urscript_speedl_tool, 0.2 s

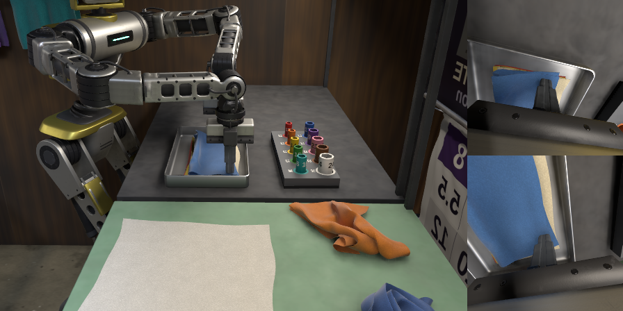R -3 482 973, 0 100 0, 100 0 1, 0. L -24 483 1177, 0 100 0, 100 0 1, 0. Base. Camera 507, 1 42 91, 100 -1 0

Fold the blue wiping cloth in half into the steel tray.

speedl(in_tool([0.000, 0.000, 0.000, 0.00, 0.00, 0.00]), a=5) # right
rq_move(255) # right
speedl(in_tool([0.008, -0.001, -0.003, 0.00, 0.00, 0.00]), a=5) # left
rq_move(255) # left
set_base([0.000, 0.000, 0.00])
